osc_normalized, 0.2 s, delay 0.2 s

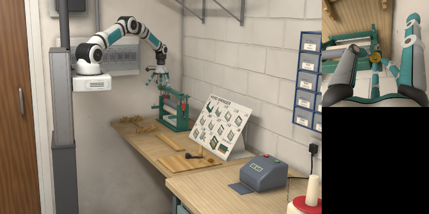R 576 467 1092, 0 1 -100, 78 62 0, 28, tips 0 -22 145, 99 -32 141, 14 17 146, -13 18 146, -97 -31 142. Base. Camera -77 -2045 1598, 24 94 -25, 97 -25 1

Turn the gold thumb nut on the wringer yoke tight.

[0.003, 0.001, -0.001, -0.002, 0.005, 0.637, 0.54, 0.000, -0.017, 0.009, 0.056, -0.019, -0.045, 0.002, 0.019, 0.012, -0.011, 0.001, 0.006, -0.045, -0.012, -0.035, 0.000, 0.000, 0.000]
